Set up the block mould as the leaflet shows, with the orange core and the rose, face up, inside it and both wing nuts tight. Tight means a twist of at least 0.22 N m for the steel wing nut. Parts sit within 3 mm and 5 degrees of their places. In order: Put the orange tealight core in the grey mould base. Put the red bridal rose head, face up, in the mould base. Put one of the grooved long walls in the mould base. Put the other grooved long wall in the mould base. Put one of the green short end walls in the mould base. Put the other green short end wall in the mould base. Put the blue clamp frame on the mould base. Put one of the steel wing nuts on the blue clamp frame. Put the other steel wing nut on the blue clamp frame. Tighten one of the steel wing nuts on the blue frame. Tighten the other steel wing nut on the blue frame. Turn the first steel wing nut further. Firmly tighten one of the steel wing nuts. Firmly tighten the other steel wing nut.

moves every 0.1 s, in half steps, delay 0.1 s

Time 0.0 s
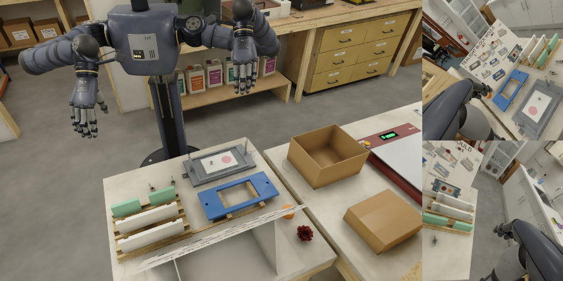C543 R408626410500600500497500400096t515488623i521606624m504606625r487607622l472604602e338602468 L517613444500600500503500600096t515512623i521394624m504394625r487393622l472396602e554617517

hold
B500500502
B500500509
B500500518
B500500527
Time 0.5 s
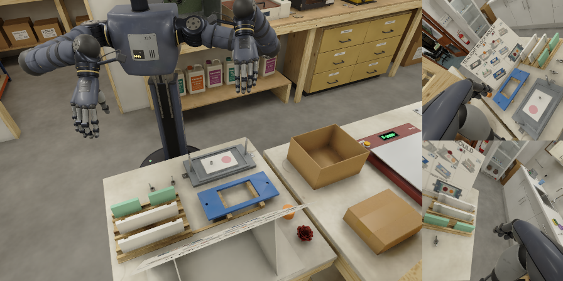C543 R410626409500600500499500400096t515488623i521606624m504606625r487607622l472604602e339602467 L519613445500600500501500600096t515512623i521394624m504394625r487393622l472396602e555617518

L503500503 B500500535
R504500500 L503500503 B500500543
B500500550
L501500502 B500500556
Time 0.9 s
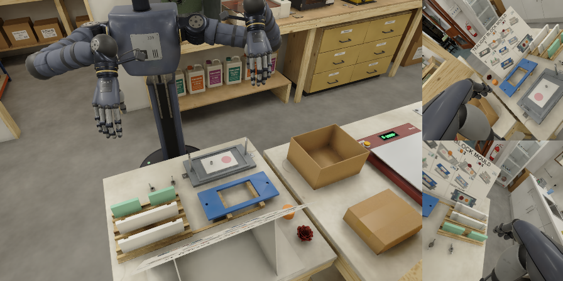C543 R428626409500600500510500401096t515488623i521606624m504606625r487607622l472604602e349602459 L532613457500600500490500599096t515512623i521394624m504394625r487393622l472396602e558616533

R501498502 B500500562
B500500568
L501500502 B500500572
B500500576
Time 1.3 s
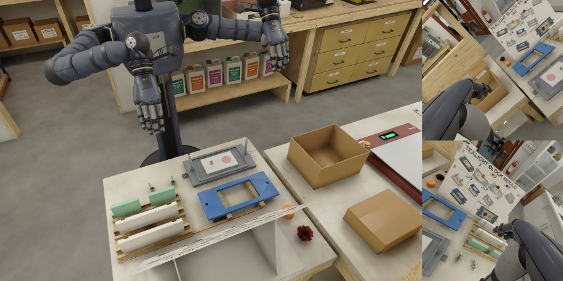C543 R457626413500600500529500404096t515488623i521606624m504606625r487607622l472604602e370601447 L550613481500600500471500596096t515512623i521394624m504394625r487393622l472396602e561616559

R501500502 B500500579
B500500581
L499498503 B500500582
B500500582
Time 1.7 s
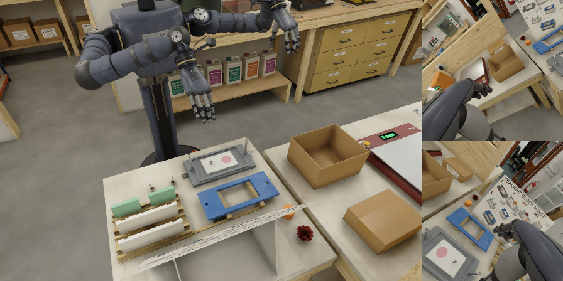C543 R492626427500600500551500414096t515488623i521606624m504606625r487607622l472604602e398601439 L566613515500600500449500586096t515512623i521394624m504394625r487393622l472396602e558616593

B500500581
B500500579
B500500576
B500500572
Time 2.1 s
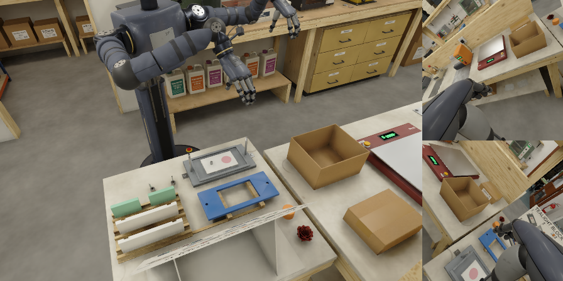C543 R523626448500600500571500429096t515488623i521606624m504606625r487607622l472604602e429601437 L573613552500600500429500571096t515512623i521394624m504394625r487393622l472396602e546616626

L499500498 B500500567
B500500562
B500500556
B500500550
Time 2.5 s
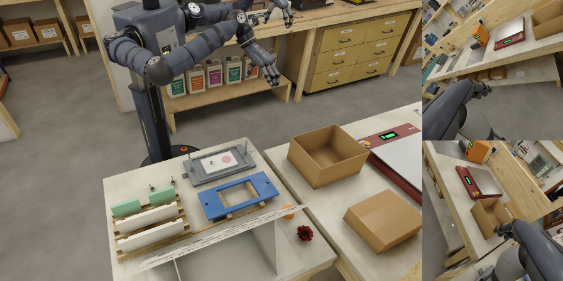C543 R543626471500600500583500445096t515488623i521606624m504606625r487607622l472604602e455601442 L572613582500600500417500555096t515512623i521394624m504394625r487393622l472396602e530616650

B500500542
R498500496 B500500534
L498498496 B500500526
R498500496 B500500518
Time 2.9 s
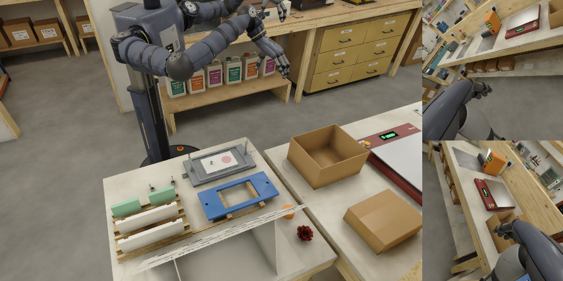C543 R553626486500600500589500455096t515488623i521606624m504606625r487607622l472604602e470601447 L568613600500600500411500545096t515512623i521394624m504394625r487393622l472396602e518616664

R497500497 L500500496 B500500509
B501500499
B504500489
R501500497 B508500479
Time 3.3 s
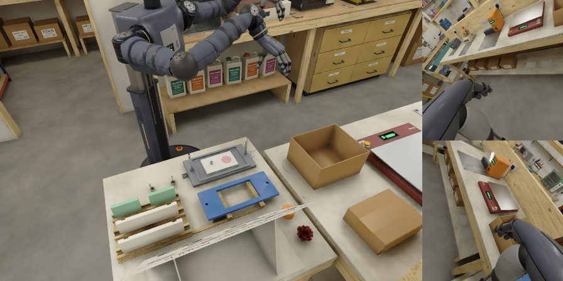C543 R554626489500600500590500457096t515488623i521606624m504606625r487607622l472604602e474602448 L568613603500600500410500543096t515512623i521394624m504394625r487393622l472396602e515617666

R502502495 L502500495 B512500469
B515499460
B519499451
R498500496 L500500496 B522499444
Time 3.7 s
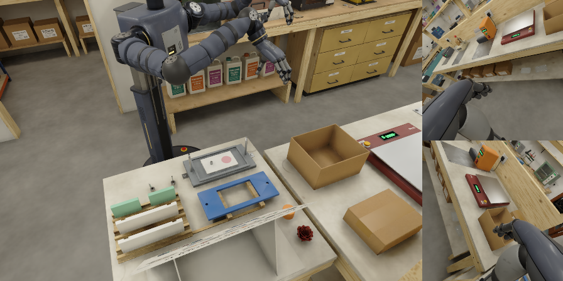C543 R551626472500600500585500448096t515488623i521606624m504606625r487607622l472604602e468602442 L576613584500600500415500552096t515512623i521394624m504394625r487393622l472396602e528617655

R498500496 B525499438
R498500496 B527498431
B529498426
B530498424
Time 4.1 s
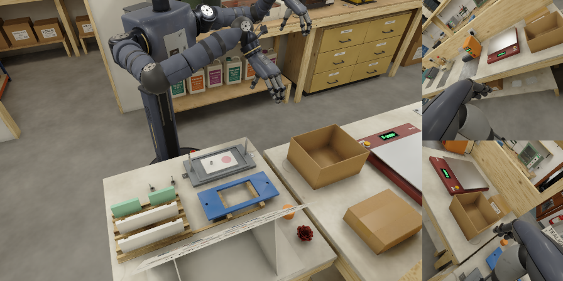C543 R540626442500600500573500432096t515488623i521606624m504606625r487607622l472604602e453602429 L587613547500600500427500568096t515512623i521394624m504394625r487393622l472396602e553617628

L498498496 B531498422
B531498420
B531497421
B531498423
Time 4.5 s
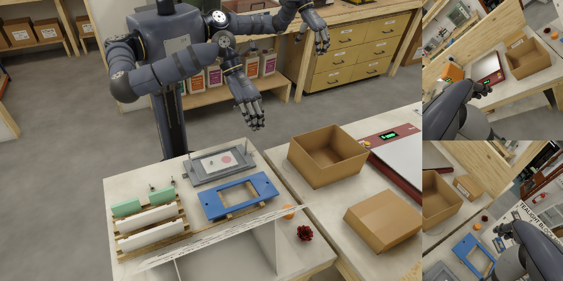C543 R520626410500600500555500416096t515488623i521606624m504606625r487607622l472604602e432602418 L591613500500600500445500584096t515512623i521394624m504394625r487393622l472396602e576617587

B529498427
B527498430
B525498435
L497498503 B523498443
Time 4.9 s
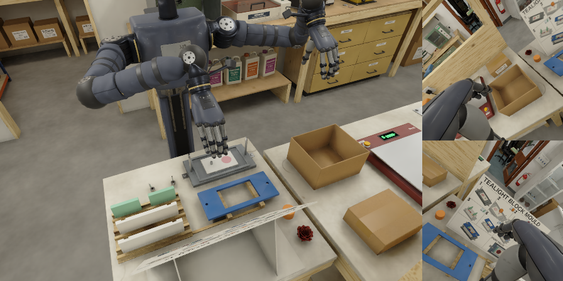C543 R494626385500600500535500406096t515488623i521606624m504606625r487607622l472604602e410602413 L583613457500600501465499594096t515512623i521394624m504394625r487393622l472396602e589617544

B520499451
B517499459
R502498504 L502500506 B513499467
B509499476
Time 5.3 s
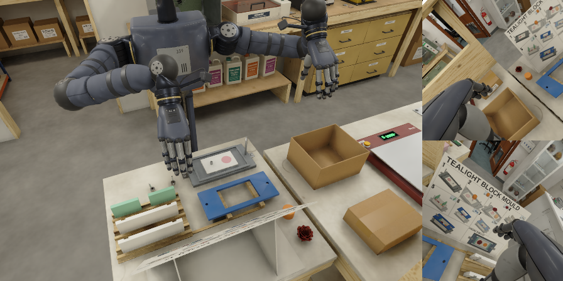C543 R475626372500600500521500402096t515488623i521606624m504606625r487607622l472604602e395602411 L574613431500600501479499598096t515512623i521394624m504394625r487393622l472396602e592617514

R502498504 B505499487
R504498505 L500498506
hold
hold
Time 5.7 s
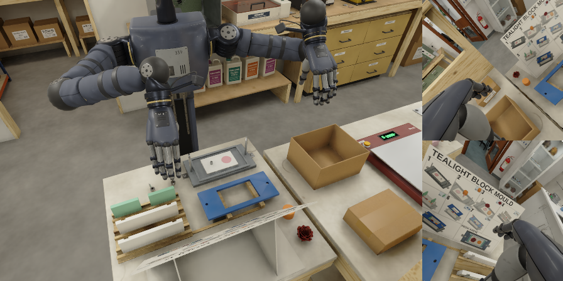C543 R471626369500600500518500402096t515488623i521606624m504606625r487607622l472604602e391602412 L571613425500600500482500598096t515512623i521394624m504394625r487393622l472396602e592617505

hold
hold
B500500500
hold
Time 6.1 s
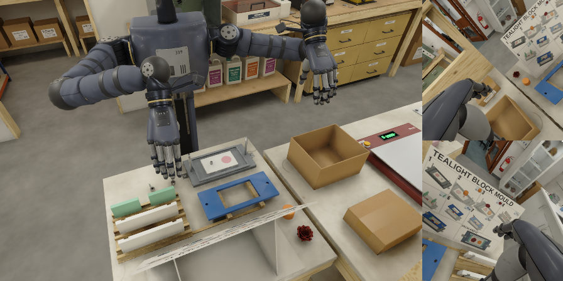C543 R471626369500600500518500402096t515488623i521606624m504606625r487607622l472604602e391602412 L571613426500600500482500598096t515512623i521394624m504394625r487393622l472396602e592617505

Li501500500r500516501l500505502
Li502500500m501500500r500543492l502529507
Li502500500m502500500r502562465l506558491
Lr503547448l507558463
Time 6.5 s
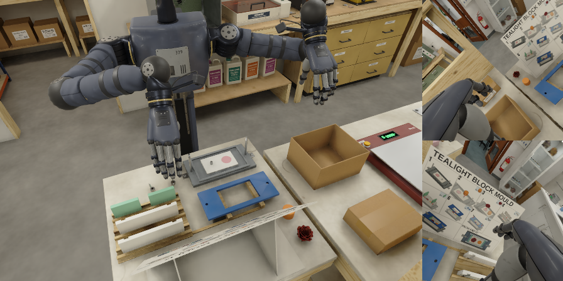C543 R471626370500600500518500402096t515488623i521606624m504606625r487607622l472604602e391601412 L571613426500600500482500598096t515512623i523395624m505394625r487426618l473416608e592617505

Ll505531455
Ll501507468
Ll500500490
Lt500498501i500504501m500502500r500499496l500500495
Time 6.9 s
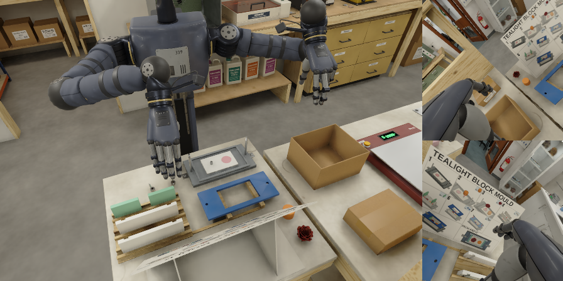C543 R471626370500600500518500402096t515488623i521606624m504606625r487607622l472604602e391602412 L571613426500600500482500598096t515512623i523394624m506394625r490461570l479462563e592617505

L496510491500496500500t500489501i500514501m500511500r500499496
L492524477500488500500t500489501i501514501m500512500l500499498
L488548455500478500500t500487500i501511500m500512500
L484568435500468500500t500488500i500504500m500512500
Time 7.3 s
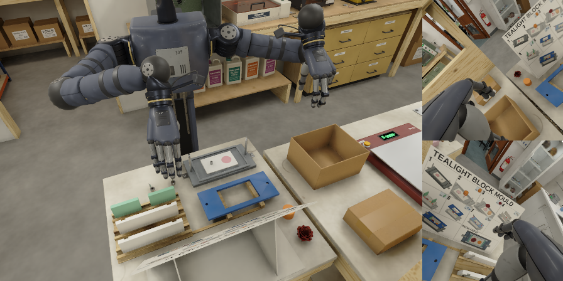C543 R471626370500600500518500402096t515488623i521606624m504606625r487607622l472604602e391602412 L570617422500600500476500597080t515502624i524409626m506405625r490460566l478461560e592618504

L480582422500462500500t500494500i500504500m500505500
L478588416500458500500t500495500i500504500m500505500
L478590416499458498500i500504500m500503500
L476590417499458498500t500494500i499500500
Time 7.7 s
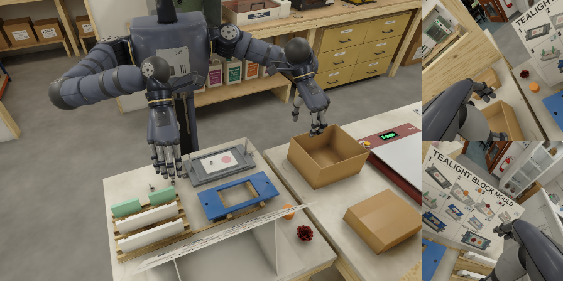C543 R471626370500600500518500402096t515488623i521606624m504606625r487607622l472604602e391601412 L566635405499600501449499586064t515492624i524414626m506413625r490460566l479461560e587627490

L476592417497458499500t500499500i500501500
L478592416497458499500
L478594418500458500500
L479594420500460500500
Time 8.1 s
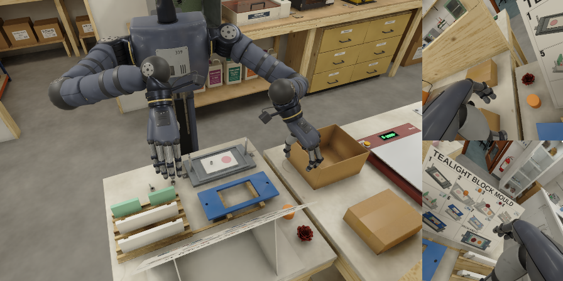C543 R471626370500600500518500402096t515488623i521606624m504606625r487607622l472604602e391601412 L561655387499600500425499566060t515490624i524415626m506415625r490460566l479461560e576637474

L480594426499462498500
L481590434499466498500
L486572452499476498500e449512461
L492550471497484499500
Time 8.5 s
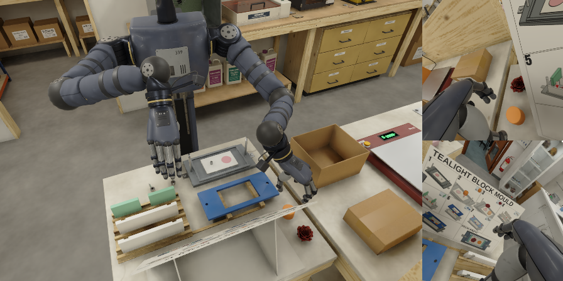C543 R471626369500600500518500402096t515488623i521606624m504606625r487607622l472604602e391601412 L556675372500600501410499544061t515491624i524415626m506415625r490460566l479461560e560644459

L499526487
hold
L500500500
hold
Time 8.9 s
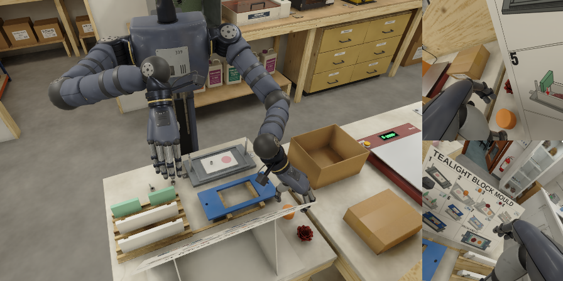C543 R471626370500600500518500402096t515488623i521606624m504606625r487607622l472604602e391601412 L556680369500600500408500540061t515491624i524415626m506415625r490460566l479461560e556645456

Lt500497500i500502500m500503500
L500514500500498500500t500495500i500504500m500505500
L502530499i500504500m500505500
L503538501t500495500i500505500m500505500
L503538501t500496500i500505500m500505500
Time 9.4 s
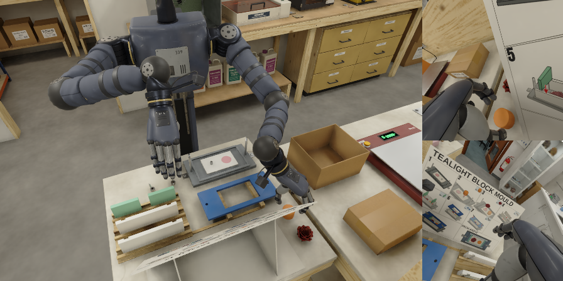C543 R471626370500600500518500402096t515488623i521606624m504606625r487607622l472604602e391601412 L556683369500600500408500539053t515487624i524419626m506420625r490460566l479461560e555646457

L500530500500500500500t500496500i500505500m501505500
L500524500t500496500i500506500m501505500
L500516500t500496500i500506500m500505500
L501510502t500496500i500506500m500505500
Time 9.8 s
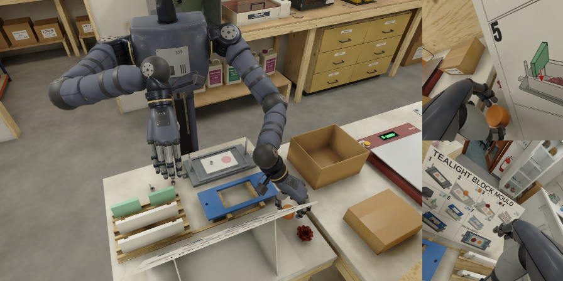C543 R471626370500600500518500402096t515488623i521606624m504606625r487607622l472604602e391601412 L556690369500600500408500539042t515482624i524425626m507426625r490460566l479461560e554648458

L501504502t500496500i500506500m500505500
Lt499501500i500506500m500500499
Lt500498500i500502500m500501500
Lt500491499i499503499m500504499r500500499l500500499
